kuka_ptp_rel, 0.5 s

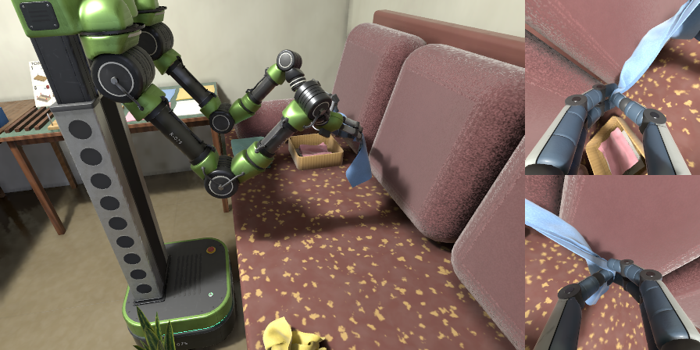R joints 8 27 110 38 -108 46, 706 -213 1013, 85 7 -52, 38 -76 52, 0, tips 0 -6 145, 12 1 146, -12 4 147. L joints -15 31 104 28 -107 47, 702 2 1012, 81 -21 -55, -55 -59 -59, 0, tips 0 4 145, 12 -1 147, -12 -1 146. Torso joints 519. Base. Camera 322 -1043 1454, 9 83 -55, 99 -14 -5

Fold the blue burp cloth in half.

; hold
